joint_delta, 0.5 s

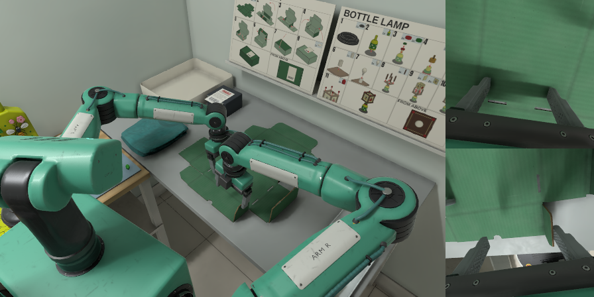R joints 104 25 -101 113 98 -73 97, 485 -12 79, 3 14 -99, -18 -97 -14, 100. L joints 96 31 -104 90 101 -74 -45, 629 115 16, -2 -14 -99, -98 19 0, 91. Torso joints 447. Base. Camera -18 -377 837, 59 45 -67, 57 -82 -5

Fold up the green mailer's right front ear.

R467437481452464537519499 L490501495501491514500499 T499 B500500500
